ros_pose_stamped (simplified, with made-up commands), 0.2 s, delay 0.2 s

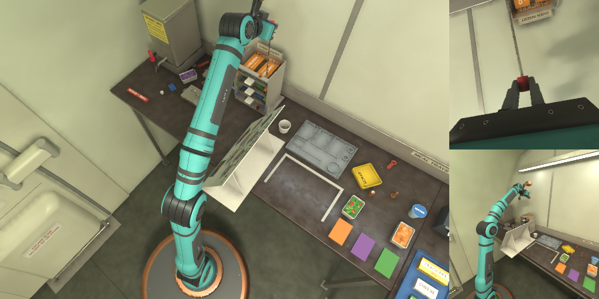R 864 15 1398, 85 -17 -49, 20 98 0, 20. Base. Camera 76 -260 2041, 39 27 -88, 46 -88 -6
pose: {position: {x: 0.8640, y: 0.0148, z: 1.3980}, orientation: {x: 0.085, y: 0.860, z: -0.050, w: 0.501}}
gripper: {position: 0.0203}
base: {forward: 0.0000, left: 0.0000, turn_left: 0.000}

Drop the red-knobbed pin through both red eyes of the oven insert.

pose: {position: {x: 0.8709, y: 0.0463, z: 1.3872}, orientation: {x: 0.085, y: 0.861, z: -0.049, w: 0.499}}
gripper: {position: 0.0000}
